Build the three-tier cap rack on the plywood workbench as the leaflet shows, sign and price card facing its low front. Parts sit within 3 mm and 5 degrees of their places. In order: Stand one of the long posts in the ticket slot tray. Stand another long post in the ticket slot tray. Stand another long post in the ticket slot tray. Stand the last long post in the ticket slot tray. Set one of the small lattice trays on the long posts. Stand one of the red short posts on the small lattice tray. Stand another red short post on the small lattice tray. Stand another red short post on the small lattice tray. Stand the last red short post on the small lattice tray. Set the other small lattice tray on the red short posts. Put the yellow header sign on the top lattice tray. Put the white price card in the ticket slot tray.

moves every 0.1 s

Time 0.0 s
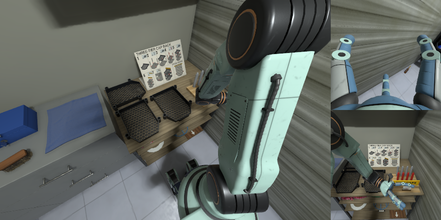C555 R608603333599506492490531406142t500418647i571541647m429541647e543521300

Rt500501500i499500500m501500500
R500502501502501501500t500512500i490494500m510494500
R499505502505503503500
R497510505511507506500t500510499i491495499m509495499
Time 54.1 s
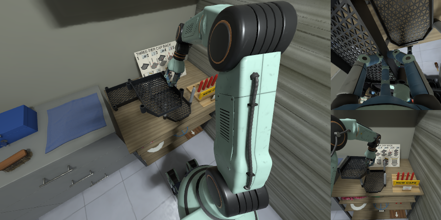C555 R512614376478595480590512457000t500494646i509506646m494502645e537525306

R533497534503498501500
R533497534503498501500
R533498534502499501500i465477467
R531501531502499500500
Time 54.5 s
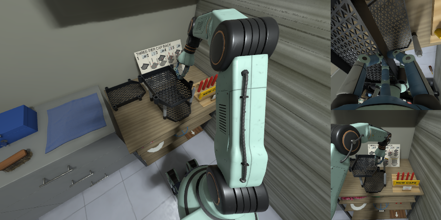C555 R524613389478596482590514460000t500494646i509506646m494502645e542532315

R528505528502499500500
R521509521502499501500
R514511514
R508511507
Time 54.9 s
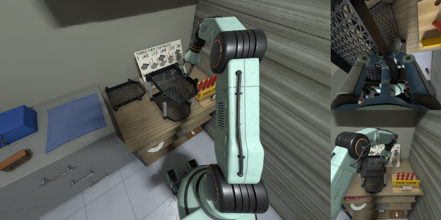C555 R534617399478596484591515461000t500494646i509506646m494502645e546540322

R503509503
hold
R500501500500500500500
hold
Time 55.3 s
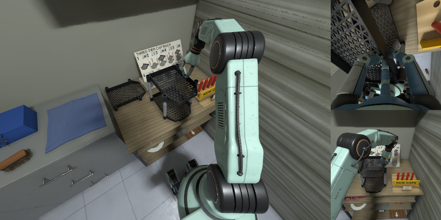C555 R535619399478596485591515461000t500494646i509506646m494502645e546541323

hold
hold
hold
hold
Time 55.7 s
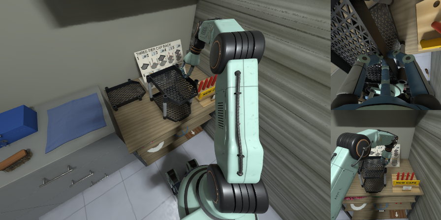C555 R535619399478596485591515461000t500494646i509506646m494502645e546541323

R500502499
R500505498500501501500
R501506498500502501500
R501505498
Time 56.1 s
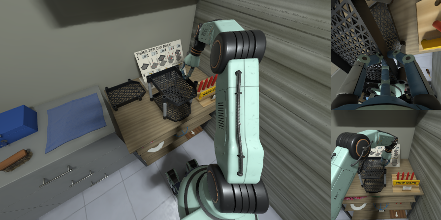C555 R535621399478596485590515460000t500494646i509506646m494502645e546541323

hold
R500500499
hold
hold
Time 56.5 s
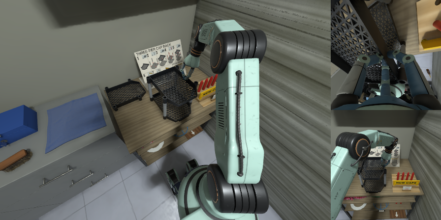C555 R535622398478596486590515460000t500494646i509506646m494502645e546540323

hold
Ri466477467
hold
hold
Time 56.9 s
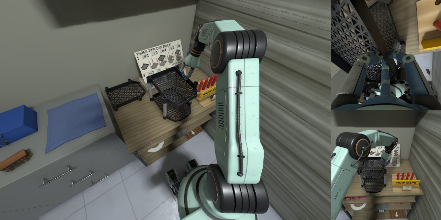C555 R535622398478596486590515460000t500494646i509506646m494502645e546540323

hold
R500500500
R500500501499499501500
hold
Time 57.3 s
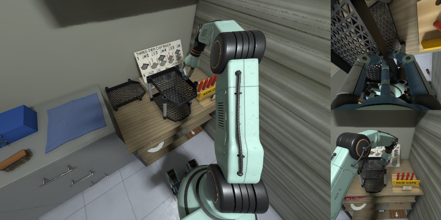C555 R535622399477596485591515460000t500494646i509506646m494502645e546541323

R500500500500499501500
hold
R500499500
hold
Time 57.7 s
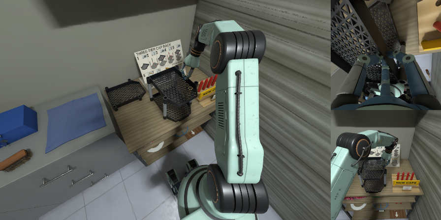C555 R535622399477596485591515461000t500494646i509506646m494502645e546541323

hold
hold
hold
hold
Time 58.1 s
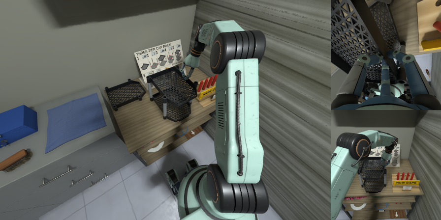C555 R535622399477596485591515461000t500494646i509506646m494502645e546541323

R501499500499501500500
hold
R500499500499502501500
hold
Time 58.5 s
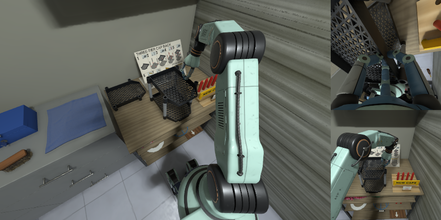C555 R535622399477596485590515459000t500494646i509506646m494502645e546541323

hold
hold
hold
hold
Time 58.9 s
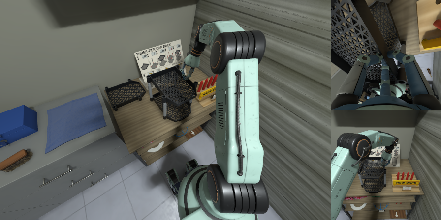C555 R535622399477596485590515459000t500494646i509506646m494502645e547541323

hold
hold
R500501500500499500500
R500503499
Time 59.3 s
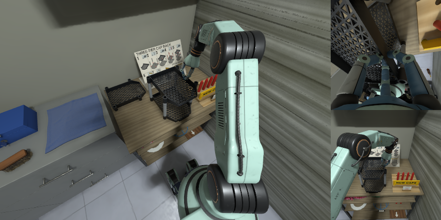C555 R535622399477596485590515460000t500494646i509506646m494502645e546541323

R500504499500499500500
R500503500
R500504500
R501505500
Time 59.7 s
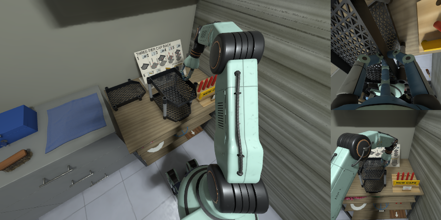C555 R535624399478596485591515460000t500494646i509506646m494502645e546541323

R501506500
R500506500
R500506500
R500505500
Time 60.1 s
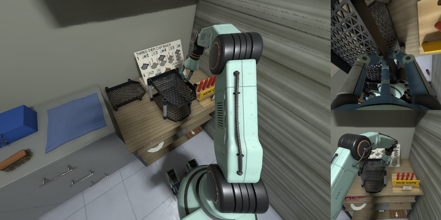C555 R535627399478596485591515460000t500494646i509506646m494502645e546542324

hold
R500501499i466477468
hold
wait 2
R500501500500500500500t500515491i481487487m519490486
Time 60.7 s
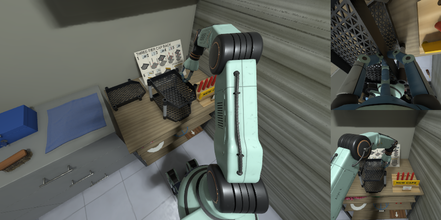C555 R535627399478596485591515460000t500494646i509506646m494502645e546542324

Rt500499500i499500500m501500500
Rt500498500i502501500m498501500
Rt500497500i503502500m497502500
Rt500491500i508505500m492506500
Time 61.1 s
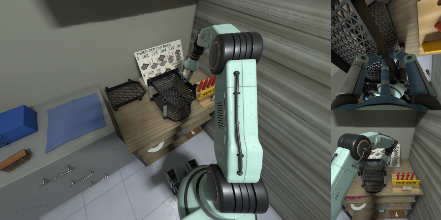C555 R535627399478596485591515461005t500490646i511507647m491502646e546542324

Rt500486500i511506500m489509501
Rt500489500i508504500
Rt500495500i503501500
hold
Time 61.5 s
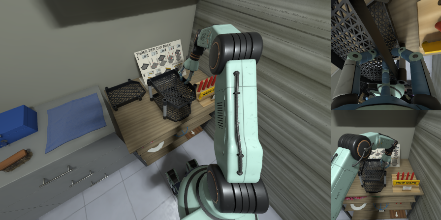C555 R535628399478596485591515460029t500478646i520512647m481510647e546542324

Ri499499500
hold
hold
R500493500t500497500i503502500m498502500
R500484500
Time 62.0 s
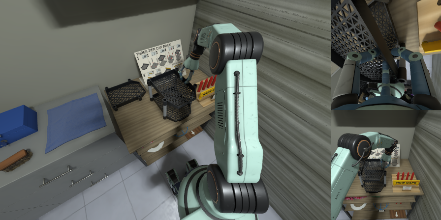C555 R535625399478596485591515461031t500476646i521512647m480512647e546542324

R501470500500496499500m498501500
R502460500501490498500
R505457502503480497500
R510461504504472496500
